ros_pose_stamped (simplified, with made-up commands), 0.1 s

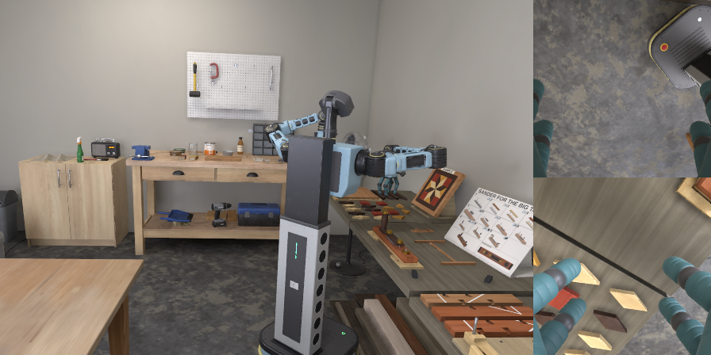R 431 -158 192, 0 0 -100, -98 21 0, 60, tips 18 -38 131, 19 38 131, -19 38 131, -19 -38 131. L 390 248 352, 0 0 -100, -65 -76 0, 112, tips 18 66 131, 19 -66 131, -19 -66 131, -19 66 131. Base. Camera -1464 -896 660, 75 63 -21, 65 -76 4
right_pose: {position: {x: 0.4309, y: -0.1579, z: 0.1920}, orientation: {x: 0.628, y: -0.778, z: -0.001, w: 0.002}}
right_gripper: {position: 0.0602}
right_thumb: {thumb_x: 0.0182, thumb_y: -0.0383, thumb_z: 0.1307}
right_index: {index_x: 0.0186, index_y: 0.0381, index_z: 0.1310}
right_middle: {middle_x: -0.0186, middle_y: 0.0384, middle_z: 0.1312}
right_ring: {ring_x: -0.0186, ring_y: -0.0383, ring_z: 0.1310}
left_pose: {position: {x: 0.3897, y: 0.2480, z: 0.3524}, orientation: {x: -0.937, y: 0.349, z: 0.001, w: 0.000}}
left_gripper: {position: 0.1117}
left_thumb: {thumb_x: 0.0184, thumb_y: 0.0663, thumb_z: 0.1310}
left_index: {index_x: 0.0186, index_y: -0.0663, index_z: 0.1309}
left_middle: {middle_x: -0.0186, middle_y: -0.0661, middle_z: 0.1310}
left_ring: {ring_x: -0.0186, ring_y: 0.0657, ring_z: 0.1309}
base: {forward: 0.0000, left: 0.0000, turn_left: 0.000}

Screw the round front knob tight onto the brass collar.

right_pose: {position: {x: 0.4314, y: -0.1612, z: 0.1916}, orientation: {x: 0.624, y: -0.781, z: 0.000, w: -0.002}}
right_gripper: {position: 0.0603}
right_thumb: {thumb_x: 0.0182, thumb_y: -0.0385, thumb_z: 0.1307}
right_index: {index_x: 0.0186, index_y: 0.0383, index_z: 0.1310}
right_middle: {middle_x: -0.0186, middle_y: 0.0388, middle_z: 0.1312}
right_ring: {ring_x: -0.0186, ring_y: -0.0387, ring_z: 0.1310}
left_pose: {position: {x: 0.3883, y: 0.2468, z: 0.3533}, orientation: {x: -0.937, y: 0.349, z: 0.000, w: 0.001}}
left_gripper: {position: 0.1113}
left_index: {index_x: 0.0186, index_y: -0.0662, index_z: 0.1310}
left_middle: {middle_x: -0.0186, middle_y: -0.0656, middle_z: 0.1310}
left_ring: {ring_x: -0.0186, ring_y: 0.0660, ring_z: 0.1305}
base: {forward: -0.0001, left: -0.0002, turn_left: 0.000}
